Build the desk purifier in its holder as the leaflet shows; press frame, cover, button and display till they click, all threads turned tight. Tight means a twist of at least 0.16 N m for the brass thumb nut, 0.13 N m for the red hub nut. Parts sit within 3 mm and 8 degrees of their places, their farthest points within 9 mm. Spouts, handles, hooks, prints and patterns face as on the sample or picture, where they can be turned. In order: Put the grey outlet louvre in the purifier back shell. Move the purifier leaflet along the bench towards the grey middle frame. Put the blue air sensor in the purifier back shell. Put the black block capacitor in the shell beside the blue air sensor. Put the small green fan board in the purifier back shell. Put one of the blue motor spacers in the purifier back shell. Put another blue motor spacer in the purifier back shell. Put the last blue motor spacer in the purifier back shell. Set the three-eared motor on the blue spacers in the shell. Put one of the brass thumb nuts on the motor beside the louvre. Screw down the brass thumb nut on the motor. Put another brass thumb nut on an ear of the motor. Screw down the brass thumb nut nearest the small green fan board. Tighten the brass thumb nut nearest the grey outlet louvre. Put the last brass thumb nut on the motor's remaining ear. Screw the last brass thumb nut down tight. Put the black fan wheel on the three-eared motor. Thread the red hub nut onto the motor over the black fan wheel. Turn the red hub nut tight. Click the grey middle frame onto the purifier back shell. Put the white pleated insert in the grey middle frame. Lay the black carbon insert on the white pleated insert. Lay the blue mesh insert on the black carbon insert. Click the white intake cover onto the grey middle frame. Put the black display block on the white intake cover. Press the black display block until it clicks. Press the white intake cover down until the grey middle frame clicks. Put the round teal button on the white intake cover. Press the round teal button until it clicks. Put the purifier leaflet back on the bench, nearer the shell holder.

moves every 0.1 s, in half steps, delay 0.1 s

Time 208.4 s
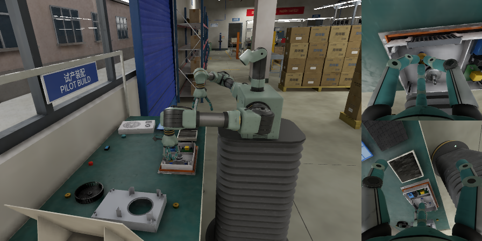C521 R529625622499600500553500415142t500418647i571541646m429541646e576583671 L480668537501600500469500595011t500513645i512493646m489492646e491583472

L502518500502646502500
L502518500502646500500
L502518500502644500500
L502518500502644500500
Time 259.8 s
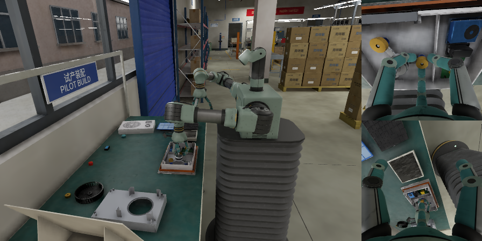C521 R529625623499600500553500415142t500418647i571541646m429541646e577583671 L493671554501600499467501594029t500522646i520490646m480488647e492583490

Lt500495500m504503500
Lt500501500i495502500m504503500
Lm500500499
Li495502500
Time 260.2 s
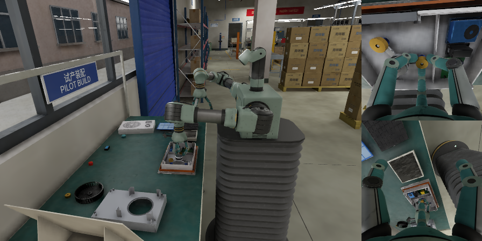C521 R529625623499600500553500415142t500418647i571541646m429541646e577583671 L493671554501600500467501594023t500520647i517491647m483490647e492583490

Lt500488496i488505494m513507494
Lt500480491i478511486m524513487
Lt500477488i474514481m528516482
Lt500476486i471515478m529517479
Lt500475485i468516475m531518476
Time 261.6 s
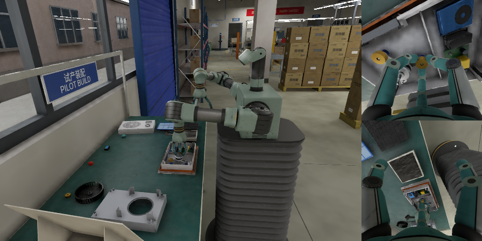C521 R529625623499600500553500415142t500418647i571541646m429541646e577583671 L493672554501600500503500600018t500517646i515492646m485492646e493582490

L502496498500568502500
L502496498500568500500
L501496496500564500500
L502496498500546500500
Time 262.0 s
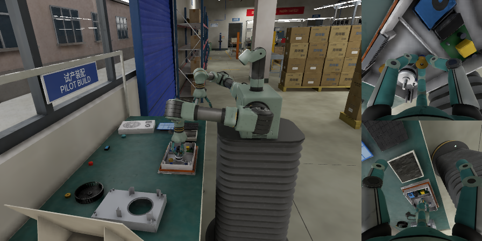C521 R529625623499600500553500415142t500418647i571541646m429541646e577583671 L493672554500600499540501592018t500517646i515492646m485491646e493580491

hold
hold
Lm533514476
hold
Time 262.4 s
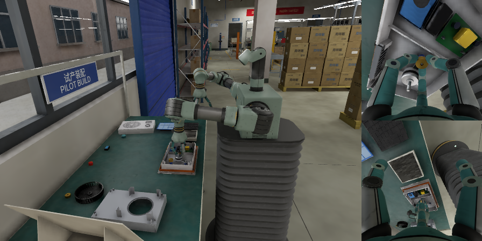C521 R529625623499600500553500415142t500418647i571541646m429541646e577583671 L493672554500600499558501582018t500517646i515492646m484493646e493579492

hold
Lt500487494i483510490m519507490
L503496496502502500500t500501500i499500500m501500500
Lt500502500i501499500m499499500
Li501499500m499500500
L502498498500500500500
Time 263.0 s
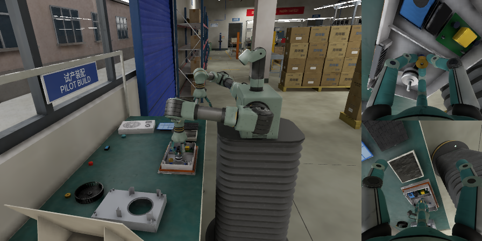C521 R529625623499600500553500415142t500418647i571541646m429541646e577583671 L493671554500600500558500581023t500520646i517491647m483491646e493579491

hold
L502498498500482500500t500505500i505496500m495497500
L502498498500450500500t500507500i507496499m494496500
L502498498500438500500i505497500m495496500
L502498498500452500500t500502501i502499500m498498500
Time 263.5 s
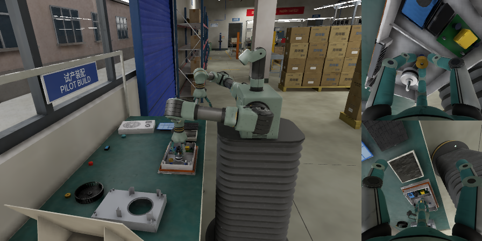C521 R529625623499600500553500415142t500418647i571541646m429541646e577583671 L493672554500600500551500586031t500524646i520488647m479489646e493580491

Lm500499500
L502498500500492500500t500502502
Lt500503501
hold
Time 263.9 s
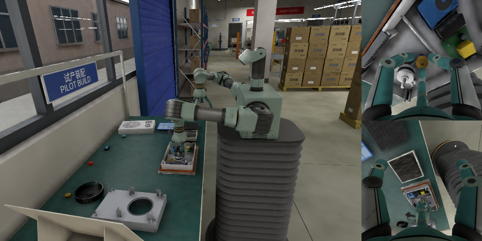C521 R529625622499600500553500415142t500418647i571541646m429541646e577583671 L493671554501600500532500595034t500524646i522487647m477487646e493580491

L502496498t500504501
L502482498
L502468498502494502500t500501501i497501500m503501500
L502468500500464502500t500494498i492505497m508504497
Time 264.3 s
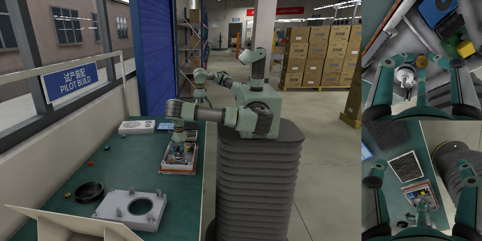C521 R529625623499600500553500415142t500418647i571541646m429541646e577583671 L493670554501600500531500595035t500526647i522487647m478487646e493580491

L502478498500428502500t500483493i481511490m519511490
L502490498500400500500t500476488i473516482m527516483
L502496498500392500500t500505502i506497503m495497503
L502500498500420500500t500513506
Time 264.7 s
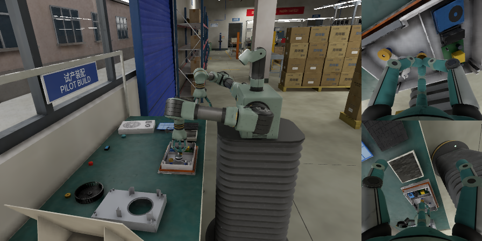C521 R529625623499600500553500415142t500418647i571541646m429541646e577583672 L493667554500600500493500600000t500509640i506498638m494498638e493578490

L502504498
L504510498500484500500
L504514498i502498501
L502514498
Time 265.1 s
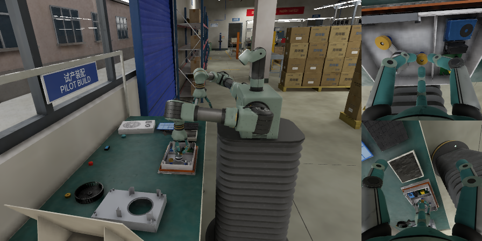C521 R529625623499600500553500415142t500418647i571541646m429541646e577583671 L493668554500600500467500594028t500523646i519489646m481489646e492580489

L502512498
L502508498
hold
hold
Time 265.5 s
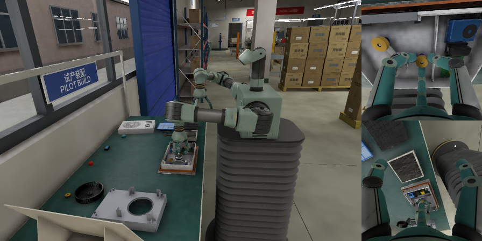C521 R529625623499600500553500415142t500418647i571541646m429541646e577583671 L493670554500600500467500594029t500523646i520490646m481489646e492582490

Lt500496500i496501500m503502500
hold
Lt500496500i495502500m504502500
Lt500501500i495502500m504502500
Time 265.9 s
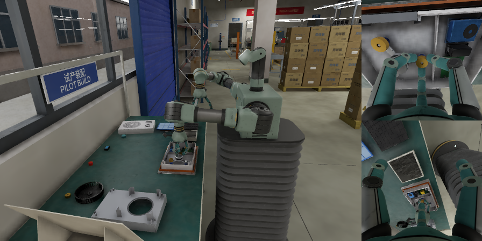C521 R529625623499600500553500415142t500418647i571541646m429541646e577583671 L493671554500600500467500594024t500520647i517491647m483490646e492582490

Lt500501500i498501500m499500500
Lt500490496i488506494m511507494
Lt500479490i476513484m523513485
Lt500479490i475513483m525514484
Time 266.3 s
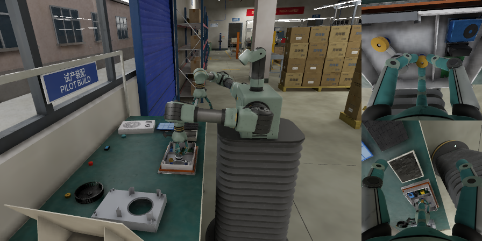C521 R529625622499600500553500415142t500418647i571541646m429541646e577583671 L493671554500600500467500594020t500519646i515492647m484491646e492582490

Lt500482491i477512485m522512486
Lt500482491m523513486
Lt500482490i476512484m523514485
Lt500481490i475512483m524514484
hold
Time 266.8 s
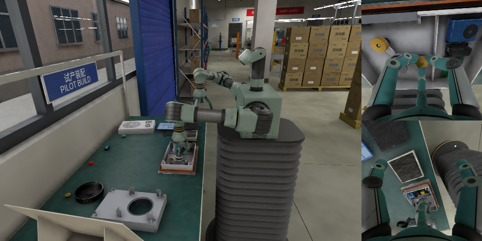C521 R529625623499600500553500415142t500418647i571541646m429541646e577583671 L493671554500600500467500594019t500518646i515493646m485491646e492582490

Lt500480489i474513482m525514483
Lm525515483
Li473513481m526515482
Lt500479489i472513481
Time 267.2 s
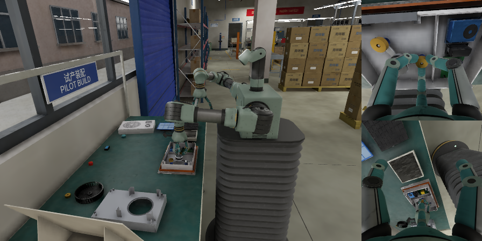C521 R529625623499600500553500415142t500418647i571541646m429541646e577583671 L493671554500600500467500594019t500518646i515493646m485491646e492582490

L501496496500506500500t500478488i471514480m527516481
L501496496500524500500t500478487i471514479m528516480
L501496496500546500500t500477487
L502496498500560500500t500476486i469515477m530517478
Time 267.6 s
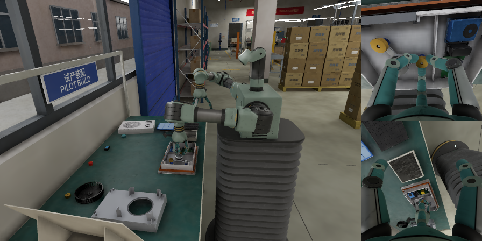C521 R529625623499600500553500415142t500418647i571541646m429541646e577583671 L493671554500600500470500595018t500518646i515493646m485491646e492582490

L502496498500566502500
L503496496500568502500
L503496496500568500500i470516477
L501496496500568500500
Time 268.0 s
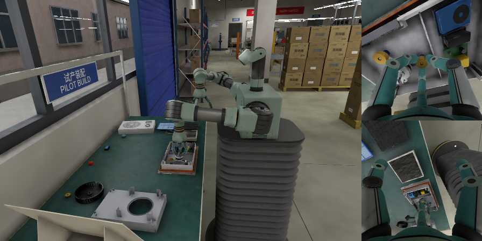C521 R529625623499600500553500415142t500418647i571541646m429541646e577583671 L493671554500600500504500600018t500518646i514491646m484492646e493581490

L501496496500568500500m531514478
L501496496500568500500
L501496496500562500500
L501496496500542500500i471518477m532513478
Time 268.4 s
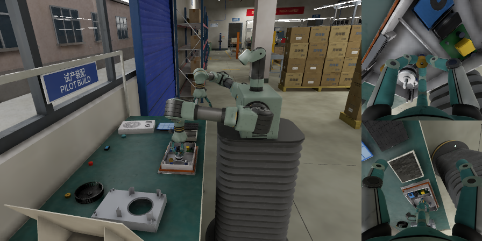C521 R529625623499600500553500415142t500418647i571541646m429541646e577583671 L493671554500600500542500591018t500517646i514491646m484493645e493579491

hold
L501496496500508500500
hold
Lm532512478
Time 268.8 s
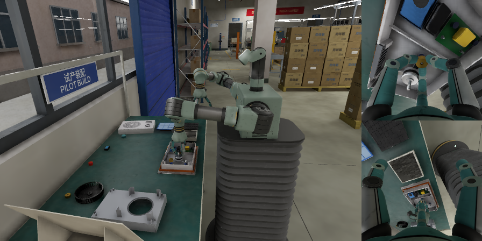C521 R529625623499600500553500415142t500418647i571541646m429541646e577583671 L493671554500600500558500582018t500517646i514491646m484493645e493579491

hold
Lt500478488i474517480m528513481
Lt500490495i487508493m515505493
Lt500501500i500500501m500500501
Lt500502500i501499500m499499500
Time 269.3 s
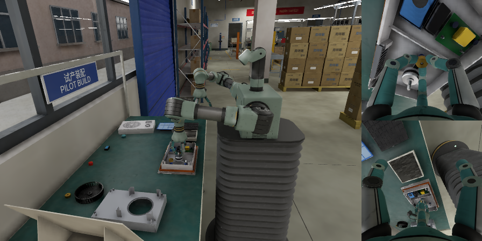C521 R529625623499600500553500415142t500418647i571541646m429541646e577583671 L493671554500600500558500581019t500518646i514491646m484493646e493579491

Li501499500m499499500
hold
Lm500500499
L502498498500476500500t500504500i505497500m496497500
L502498498500444500500t500506500i507496499m496496500
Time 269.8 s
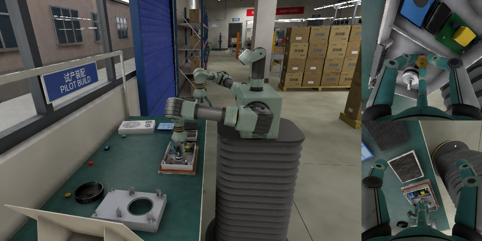C521 R529625623499600500553500415142t500418647i571541646m429541646e577583671 L493671554500600500558500582024t500521646i517490647m482492646e493579491

L502496498502438500500i505497500
L502496500502456500500t500502500
Lm499499500
hold
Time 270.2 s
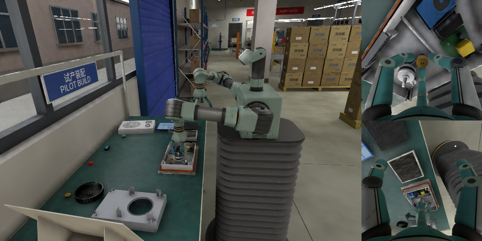C521 R529625622499600500553500415142t500418647i571541646m429541646e577583671 L493671554500600500532499595035t500526646i522487646m478488646e493580490

L502498498t500500501
hold
L502494498
L504482498
L504472498500486502500t500494500i495503500m505502500
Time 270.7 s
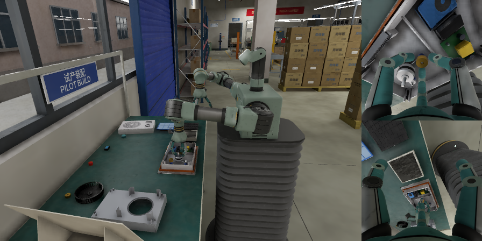C521 R529625623499600500553500415142t500418647i571541646m429541646e577583671 L493670554500600500531499595035t500525647i522487647m478488646e493580490

L504474498500446502500t500488500i490506500m510505501
L502484498500402500500t500492500i490506500
L502492498500370500500t500494498i493504497m507504497
L502496498500358498500t500498500i499501500m502501500
